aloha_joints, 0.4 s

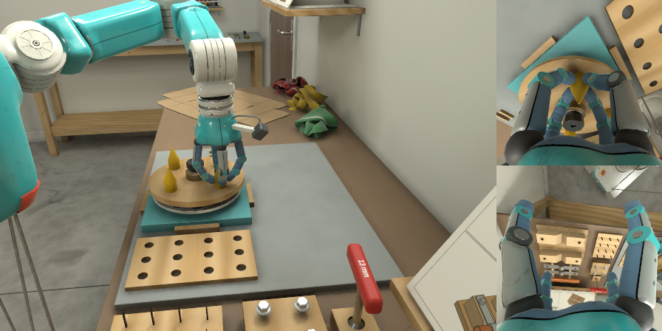R joints 116 50 -77 96 121 -97 -17, 404 -111 321, 0 0 -100, 0 100 0, 126, tips 0 -73 123, 72 0 123, 0 72 123, -72 0 123. L joints 36 98 -39 127 -86 79 -1, 326 418 89, 0 0 -100, 73 -68 0, 17, tips 0 15 121, 15 0 121, 0 -15 121, -15 0 122. Torso joints 444. Base. Camera 715 -79 425, -49 75 -45, 84 54 -2
[0.625, 1.717, -0.688, 2.225, -1.503, 1.381, -0.018, 0.13, 0.000, 0.015, 0.121, 0.015, 0.000, 0.121, 0.000, -0.015, 0.121, -0.015, 0.000, 0.122, 2.022, 0.871, -1.339, 1.673, 2.106, -1.685, -0.303, 1.00, 0.000, -0.073, 0.123, 0.072, 0.000, 0.123, 0.000, 0.072, 0.123, -0.072, 0.000, 0.123, 0.444, 0.000, 0.000, 0.000]

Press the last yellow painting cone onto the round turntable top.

[0.626, 1.712, -0.689, 2.221, -1.505, 1.384, -0.019, 0.05, 0.000, 0.016, 0.121, 0.014, 0.000, 0.121, 0.000, -0.014, 0.121, -0.014, 0.000, 0.122, 2.021, 0.870, -1.340, 1.673, 2.106, -1.685, -0.304, 1.00, 0.000, -0.073, 0.123, 0.072, 0.000, 0.123, 0.000, 0.072, 0.123, -0.072, 0.000, 0.123, 0.444, 0.000, 0.000, 0.000]
